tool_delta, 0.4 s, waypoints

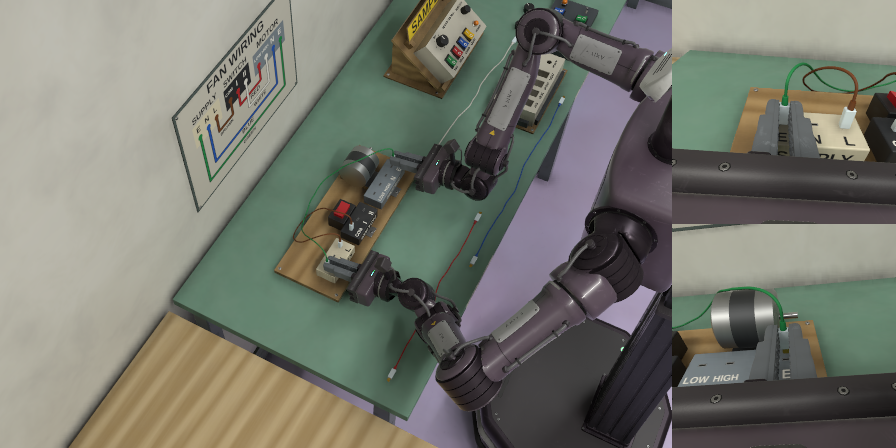R 109 1590 1254, -86 17 47, 48 0 88, 8. L -45 1610 978, -87 16 47, 48 1 88, 8. Base. Camera 1667, -2 83 56, 100 2 0

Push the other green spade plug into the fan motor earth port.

R499498503500499500492 L501499501500499498492 B501500500
